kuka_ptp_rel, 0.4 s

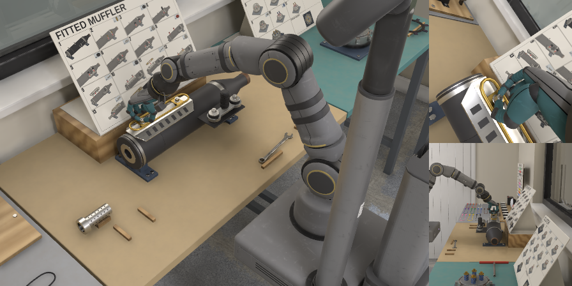R joints -10 23 -3 98 19 24 -26, 570 105 959, 0 0 -100, 95 33 0, 2, tips 12 30 90, 16 50 91, 6 38 52. Torso joints 524. Base. Camera -306 773 1828, 51 -55 -66, -74 -68 0

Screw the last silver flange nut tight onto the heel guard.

PTP_REL {A1 -17.27, A2 0.78, A3 -16.35, A4 0.68, A5 -12.29, A6 -0.25, A7 28.26}
GRIP(0.0)
